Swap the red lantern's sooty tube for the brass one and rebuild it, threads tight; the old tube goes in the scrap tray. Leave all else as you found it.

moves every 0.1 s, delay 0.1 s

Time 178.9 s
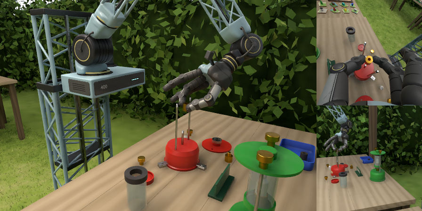C518 R522557421427561468450485585015t500479675i530595676m500517677r470595676e502427466

R499522500500501500500
R500514501
R500508500t500508497m500490496
R500504500t500505498m500494498
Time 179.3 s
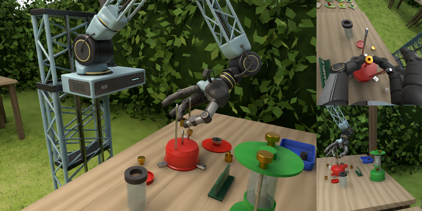C518 R521568420426560470453485587015t500479675i530595676m500517677r470595676e507433462

R500502500t500504499i500502499m500495499r500503499
Ri500505498r500505498
Ri500506498r500505497
R500499500i500505498r500504498
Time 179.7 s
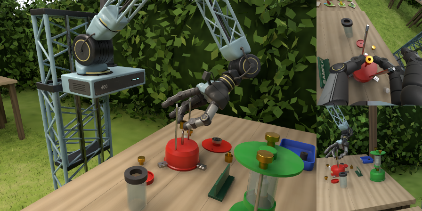C518 R521570420426560470452485587017t500478676i530597675m500518678r470597675e508434462

hold
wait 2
R501501500i500501499r500501499
R501503500
R501504500
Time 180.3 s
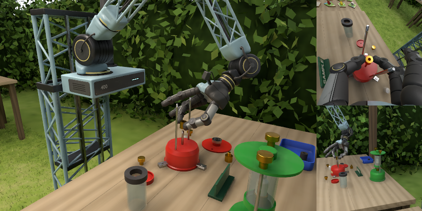C518 R521570420426561470452485587017t500478676i530602673m500518678r470601673e508434462

R500504500
R500505500
R499505500
R500503500
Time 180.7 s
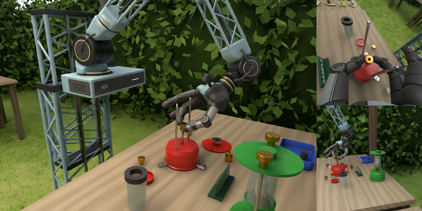C518 R522572420426561470452485587017t500478676i530602672m500518678r470602672e509436462

hold
hold
R500507500
R499514500
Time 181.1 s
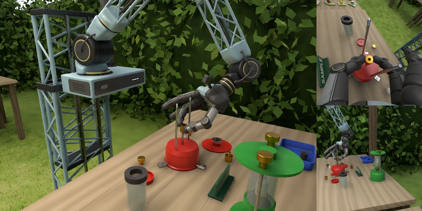C518 R522573420426561470452485587017t500478676i530602672m500518678r470602672e509436461

R500518500
R500519500
R500518500
R500514500t500503499m500495498
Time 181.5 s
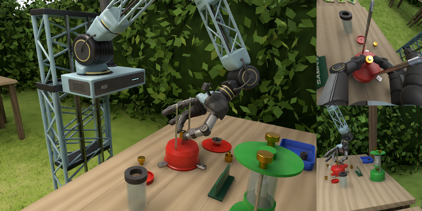C518 R521580420426560470452485587017t500479676i530602672m500519678r470602672e513441460

R500509500t500501500m500498500
R501505500t500499500m500501500
R500503500
R500501500t500499500m500501500
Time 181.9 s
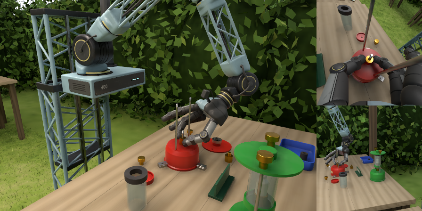C518 R521585420426560470452485587018t500478676i530602672m500520679r470602672e515444459

Rt500498500
Rt500497500m500503500
Rt500494500i500507496m500507500r500507496
Ri500513492r500513492
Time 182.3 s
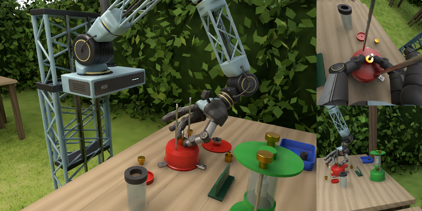C518 R521585420426561470452485587021t500477676i530602672m500521679r470602672e515444459

Ri500517489m500503499r500514491
R500498500i500513491r500512491
R500489500t500498500i500508493r500510493
R500478500t500498500i500504496m500502500r500507494
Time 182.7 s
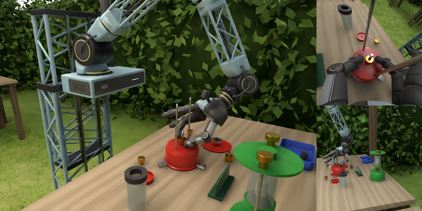C518 R522584420426561470452485587031t500472676i530620661m500526678r470617663e515444459

R500464500t500495500i500504497m500505500r500504497
R500454501t500493500m500508500r500502498
R502448502500500500500i500504496
R505446504
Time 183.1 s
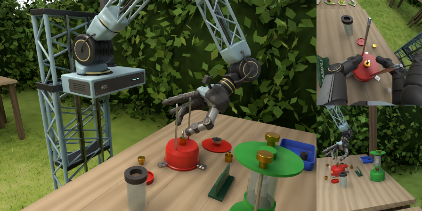C518 R522570420427561470452485586040t500467676i530623658m500530678r470624657e508434462

R510449508
R515455512499500500500
R522469516
R527485520498500500500
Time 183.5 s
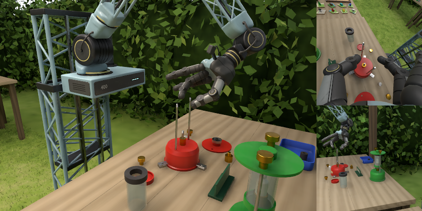C518 R526548424427562470452486586047t500464676i530625657m500534678r470624657e499423469

R532505523
R535521526
R534533526499500500500
R531539524498500499500
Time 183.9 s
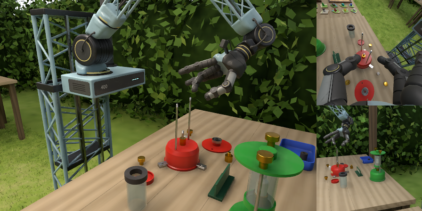C518 R539548434428561469452487587047t500464676i530625657m500534678r470624657e506428472

R527543521
R525545519499500499500
R522548517
R519549515
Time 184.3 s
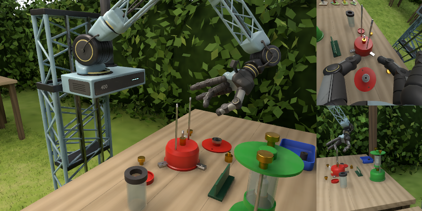C518 R552566443428561467452490587047t500464676i530625657m500534678r470624657e520443474

R514546511499500499500
R510540507
R505530504
R502521501
